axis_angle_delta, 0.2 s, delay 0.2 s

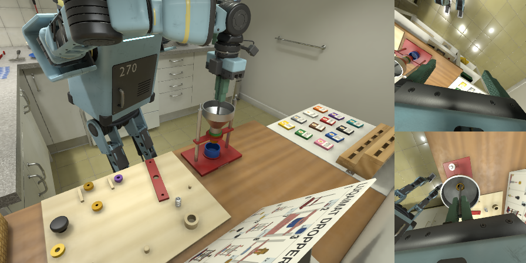R 531 -104 241, -1 0 -100, 91 -42 -1, 7. L 389 190 349, 0 0 -100, 0 100 0, 110. Base. Camera 730 -638 488, -37 74 -56, 87 49 6

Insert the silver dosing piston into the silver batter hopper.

right position: 0.0 0.0 0.0; gripper: 3.6
left position: 0.0 0.0 0.0
base: 0.0 0.0 0.0
